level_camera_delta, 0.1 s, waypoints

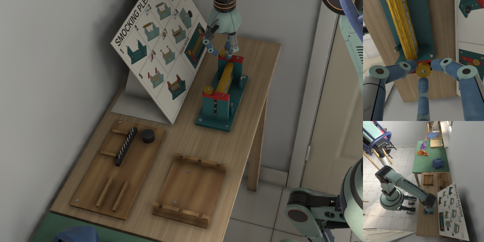R 84 938 1138, 1 100 -1, -50 1 86, 28, tips 0 -21 146, 19 11 147, -19 11 147. Base. Camera 1051, -3 73 68, 100 4 0

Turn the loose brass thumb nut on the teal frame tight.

R500499499500501500489t500504500i495497500m506496500 B501500500
